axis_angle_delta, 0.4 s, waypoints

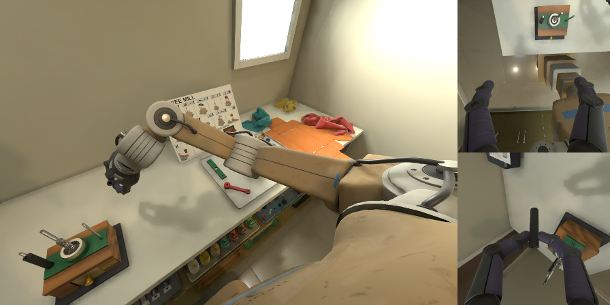R 523 48 212, 55 43 -72, -77 -9 -64, 8, tips 0 -12 145, 0 13 146. L 317 299 438, 0 0 -100, 0 -100 0, 126, tips 0 75 146, 0 -74 147. Base. Head -36 42. Camera 88 -48 593, 60 -44 -67, -58 -81 0

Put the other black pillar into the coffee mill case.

right position: -3.7 6.0 4.7; rotation: 0.52 0.73 -0.46 30.7; gripper: 0.0; thumb: 0.0 2.1 -1.1; index: 0.0 -3.2 -1.8
left position: 0.0 0.0 0.0; rotation: -0.99 -0.11 -0.04 0.1
base: 0.0 0.0 0.0
